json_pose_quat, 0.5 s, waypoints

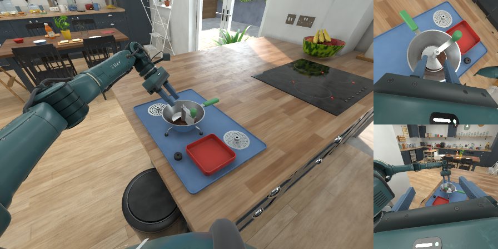R 360 -237 436, 31 94 -13, 93 -28 23, 110. L 628 172 143, -4 -65 -76, -100 7 0, 41. Base. Head 11 41. Camera 112 17 486, 74 15 -66, 20 -98 0
{"right": {"position": [0.360, -0.237, 0.436], "rotation": [0.323, -0.554, -0.506, -0.576], "gripper": 0.110}, "left": {"position": [0.628, 0.172, 0.143], "rotation": [0.251, 0.641, -0.686, 0.236], "gripper": 0.041}, "base": [0.000, 0.000, 0.000], "head": [0.200, 0.720]}

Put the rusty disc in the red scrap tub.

{"left": {"position": [0.626, 0.138, 0.096], "gripper": 0.034}}
